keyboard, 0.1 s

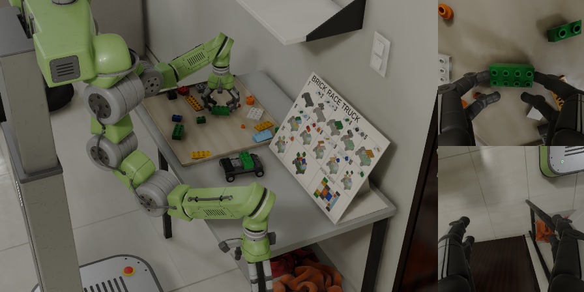R 88 1338 1204, 0 100 0, -28 0 96, 126, tips 18 -74 147, 18 74 147, -18 74 147, -18 -74 147. L 8 1417 2084, 0 100 0, -100 0 8, 59, tips 18 38 139, 18 -37 140, -18 -24 137, -18 24 137. Base. Camera 1439, 0 61 79, 100 0 0

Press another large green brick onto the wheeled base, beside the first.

L> r1 x15
